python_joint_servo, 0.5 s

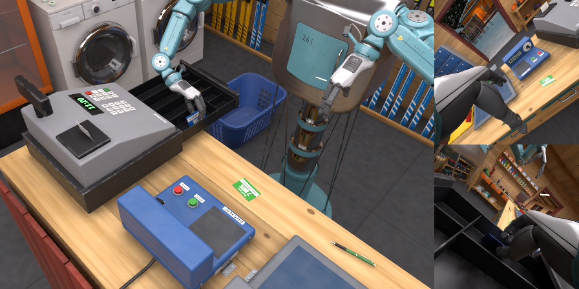R joints 78 49 -120 66 -7 58 59, 438 -245 68, 0 37 -93, 1 93 37, 23, tips 15 28 124, 22 66 125, 4 66 125. L joints 82 57 -53 139 70 -105 72, 372 215 357, 0 0 -100, -100 0 0, 96, tips 15 12 123, 21 -106 124, 4 -106 125. Torso joints 474. Camera 1220 548 1021, -53 -47 -70, -69 72 4
right.servo_j([1.356, 0.847, -2.091, 1.151, -0.121, 1.017, 1.026])
right.gripper.move(0.023)
right.move_thumb(0.015, 0.028, 0.124)
right.move_index(0.022, 0.066, 0.125)
right.move_middle(0.004, 0.066, 0.125)
left.servo_j([1.424, 0.990, -0.930, 2.431, 1.229, -1.825, 1.254])
left.gripper.move(0.096)
left.move_thumb(0.015, 0.012, 0.123)
left.move_index(0.021, -0.106, 0.124)
left.move_middle(0.004, -0.106, 0.125)
torso.move(0.474)

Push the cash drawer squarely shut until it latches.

right.servo_j([1.471, 0.915, -2.111, 1.277, -0.168, 0.998, 1.119])
right.move_thumb(0.015, 0.027, 0.124)
right.move_index(0.021, 0.066, 0.125)
